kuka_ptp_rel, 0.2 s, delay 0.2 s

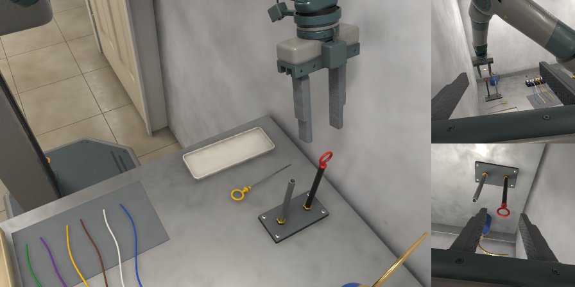R joints 133 10 123 104 41 28 -170, 448 -705 241, 0 -37 -93, 100 1 0, 58. L joints 61 6 -21 121 -83 74 -1, 428 -106 521, -22 -97 -9, -97 22 4, 128. Torso joints 718. Camera 60 -1010 727, 32 56 -76, 87 -48 1

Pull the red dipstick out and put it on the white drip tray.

R: PTP_REL {A1 0.12, A2 2.28, A3 2.07, A4 -0.54, A5 -2.59, A6 -2.68, A7 2.07}
